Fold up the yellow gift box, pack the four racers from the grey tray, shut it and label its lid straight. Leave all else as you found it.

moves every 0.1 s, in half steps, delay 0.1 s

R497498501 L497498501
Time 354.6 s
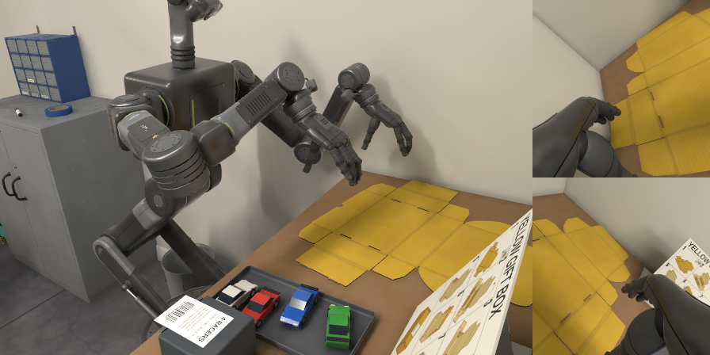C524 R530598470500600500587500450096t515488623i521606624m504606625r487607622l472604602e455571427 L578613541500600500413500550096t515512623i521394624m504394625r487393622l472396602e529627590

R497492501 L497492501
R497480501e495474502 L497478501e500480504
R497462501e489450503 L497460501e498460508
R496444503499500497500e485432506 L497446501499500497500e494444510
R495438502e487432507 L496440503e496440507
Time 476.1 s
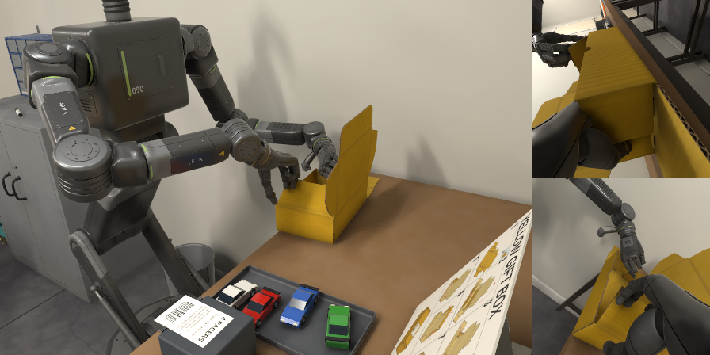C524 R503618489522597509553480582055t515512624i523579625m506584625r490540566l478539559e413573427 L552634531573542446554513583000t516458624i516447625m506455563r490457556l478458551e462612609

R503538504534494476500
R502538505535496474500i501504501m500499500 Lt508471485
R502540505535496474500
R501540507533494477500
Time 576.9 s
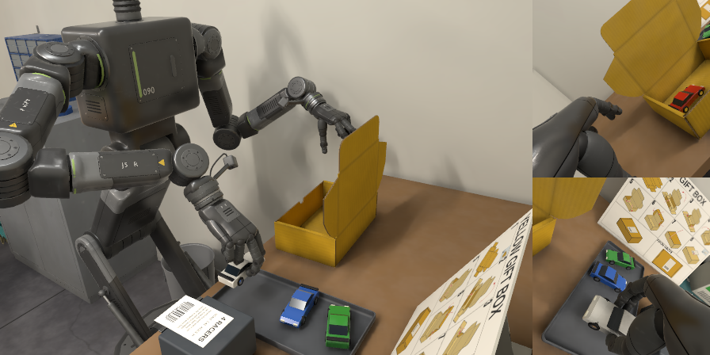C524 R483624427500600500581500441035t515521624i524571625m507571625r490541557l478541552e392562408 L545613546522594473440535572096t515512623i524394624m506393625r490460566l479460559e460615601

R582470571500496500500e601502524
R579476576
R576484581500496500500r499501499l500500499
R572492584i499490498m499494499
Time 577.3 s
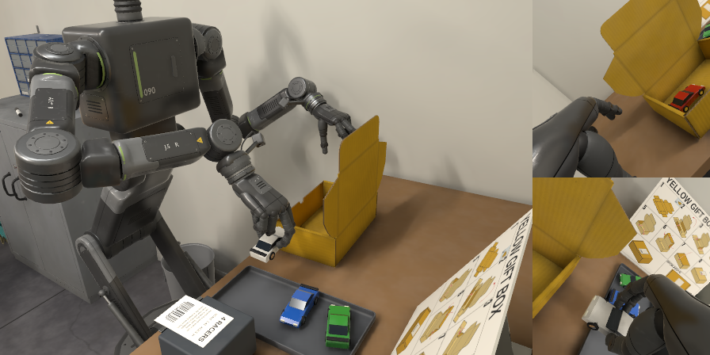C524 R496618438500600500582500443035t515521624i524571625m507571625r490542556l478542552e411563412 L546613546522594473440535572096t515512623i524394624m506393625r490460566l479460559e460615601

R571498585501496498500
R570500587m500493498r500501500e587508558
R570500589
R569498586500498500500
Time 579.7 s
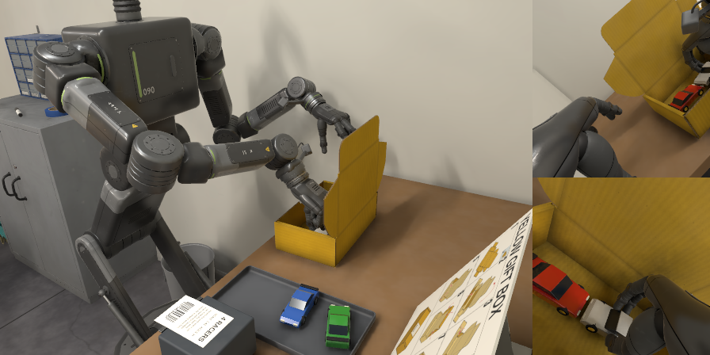C524 R527638474502600499584498446033t515520625i524567625m506568623r490543556l478541551e442576441 L545613546522594473441535572096t515512623i524394624m506393625r490460566l479460559e460615601

Rt500505499i500499500m500499500
Rt500499500i500501500m500501500
R495518497i500502500m500502501
Rt501500500i500503501m500504502
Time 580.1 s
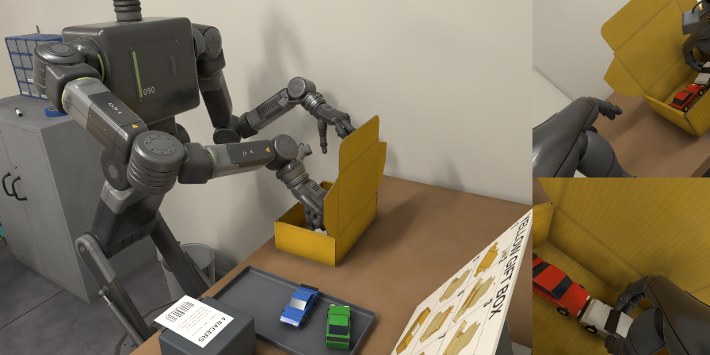C524 R527639474502600499584498446034t515518625i523567624m506567622r490543556l478541551e442576441 L545613546522594473440535572096t515512623i524394624m506393625r490460566l479460559e460615601

Rt500499500i500502500m500502500
Rt500496499i500507500m500506500r500499501l500499501
Ri500508500m500506501r500500503
Rt500499500r500499504l501498505
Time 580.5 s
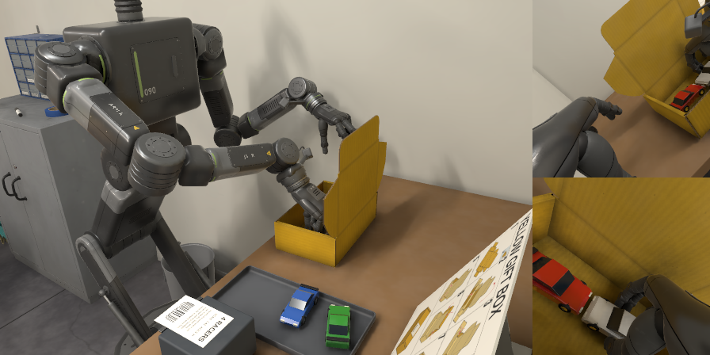C524 R526641474500600500584500446042t515516624i524572625m506572623r490543556l478541551e442576441 L546613546522594473440535572096t515512623i524394624m506393625r490460566l479460559e460615601

Rm500503501r500497505l501499504
Rm500502501r500498506
Rt500501500l500500502
R498490499r500501503
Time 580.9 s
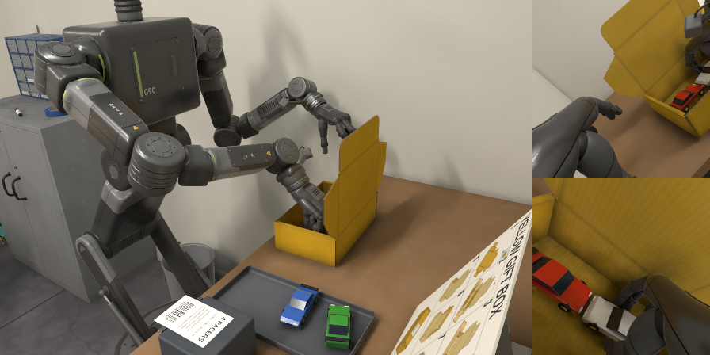C524 R526641474500600500584500446049t515514624i524578625m506578625r490540562l478540555e442576441 L546613546522594473440535572096t515512623i524394624m506393625r490460566l479460559e460615601

R498452499r500500502l500500502
R498412499l501500502
R493384492e504450468
R483392481l501500502e497448460
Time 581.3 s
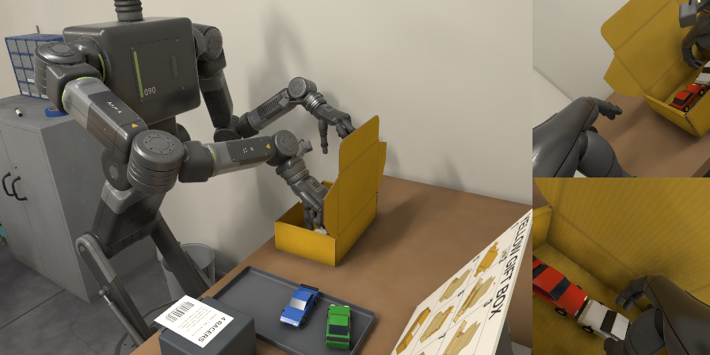C524 R526634474500600500584500446048t515515624i524578625m506578625r490540565l478539558e442574439 L546613546522594473440535572096t515512623i524394624m506393625r490460566l479460559e460615601

R461426451e469462441
R439462425502498501500e439480429 L496498495501502498500
R423486407e417488422 L489496475505514496500
R422492406e408488426 L481496453509530491500
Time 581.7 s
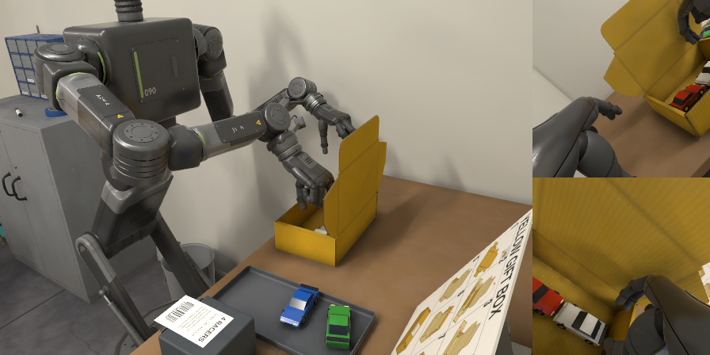C524 R520619466500600500584500446048t515515624i524578625m506578625r490540566l479539559e437566429 L546613546522594473441535572096t515512623i524394624m506393625r490460566l479460559e460615601

R422494406500498500500e407484432 L477496439513540489500
R427494405499496502500 L476496436515542490500
R443502397 L473498437515540490500
R463510390500496500500 L474498435513540489500
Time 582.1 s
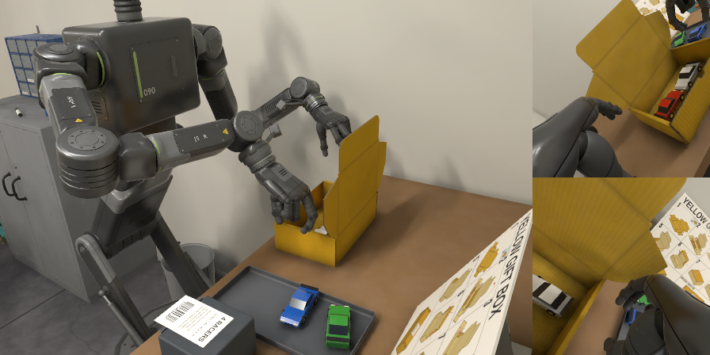C524 R507617451500600500585500447048t515515624i524578625m506578625r490540566l479539559e419564416 L543613537522594474457533584096t515512623i524394624m506393625r490460566l479460559e466614602

R494520387 L474498435513542489500
R520528390500496500500 L476498436513542489500e547490481
R539534393500496500500 L477496439512540491500
R544534401500496500500e518496505 L475498438512540491500
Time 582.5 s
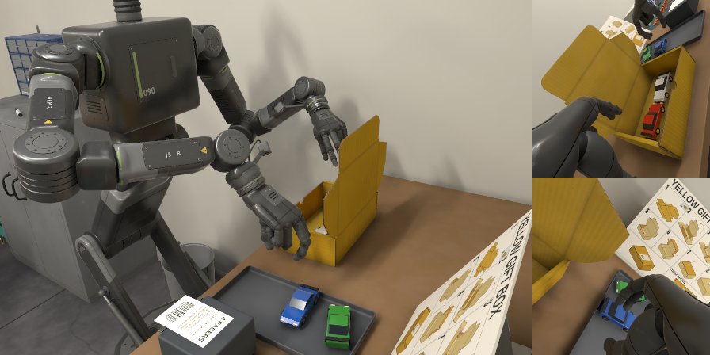C524 R503621428500600500586500449048t515515624i524578625m506578625r490540566l479539559e408562411 L537613524523595478487526596096t515512623i524394624m506393625r490460566l479460559e475611600

R530524434 L475498438513542489500
R514508471 L475496438513542489500
L475496438513540489500
L472496439512540491500
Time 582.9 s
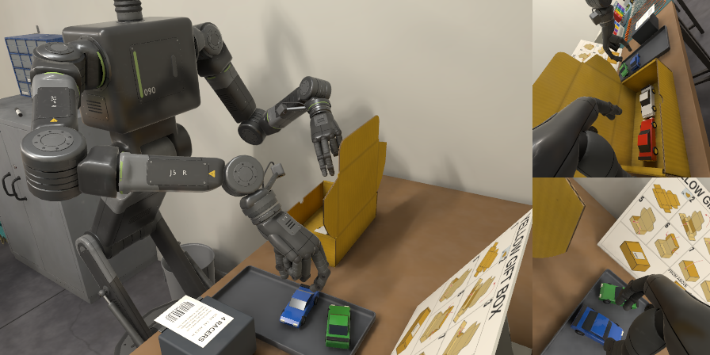C524 R509626414499600500587501451048t515515624i524578625m506578625r490540566l479539559e411562412 L533613512523595480514517598096t515512623i524394624m506393625r490460566l479460559e485609595

L472496439512542491500
L473496437513542489500e541484443
L476500436511542488500e537484438
L476508441510538490500
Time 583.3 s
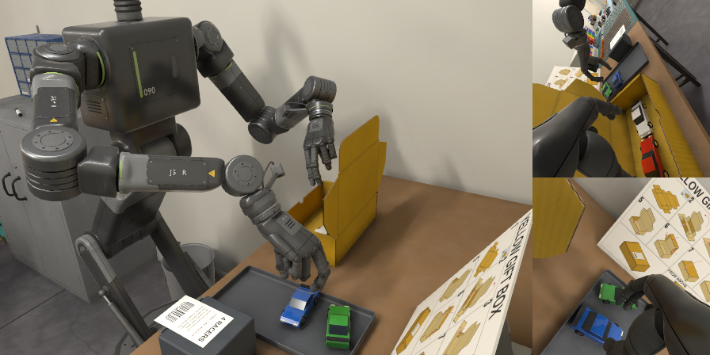C524 R509626414500600500587500451048t515515624i524578625m506578625r490540566l479539559e411562412 L528612500525595482541507591096t515512623i524394624m506393625r490460566l479460559e494605586

L480538454508530493500
L486562472506518494500
L492556489
L497526498501504498500
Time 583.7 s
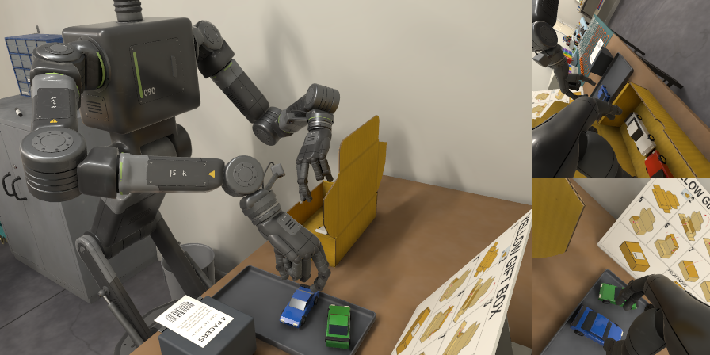C524 R509626414500600500587500451048t515515624i524578625m506578625r490540566l479539559e411562412 L525619491526595483559499581096t515512623i524394624m506393625r490460566l479460559e497604578

hold
hold
hold
hold
L500496504
